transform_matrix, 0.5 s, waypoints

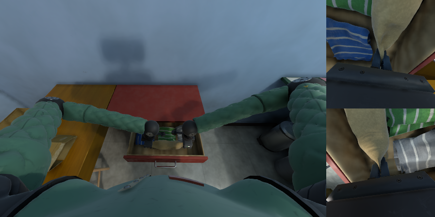R 394 -146 694, -11 0 -99, 99 -1 -11, 4. L 397 108 695, -10 21 -97, -99 2 11, 5. Base. Head 0 52. Camera 137 -1 1435, 62 0 -79, 0 -100 0
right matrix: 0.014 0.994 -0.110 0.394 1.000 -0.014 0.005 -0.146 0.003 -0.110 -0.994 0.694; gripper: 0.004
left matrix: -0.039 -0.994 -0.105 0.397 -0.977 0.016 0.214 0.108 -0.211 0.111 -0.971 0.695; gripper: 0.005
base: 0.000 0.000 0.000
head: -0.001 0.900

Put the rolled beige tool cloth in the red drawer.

right matrix: 0.010 0.992 -0.128 0.381 1.000 -0.009 0.005 -0.146 0.003 -0.129 -0.992 0.666
left matrix: -0.043 -0.992 -0.121 0.384 -0.978 0.017 0.206 0.109 -0.202 0.127 -0.971 0.668
head: 0.001 0.899
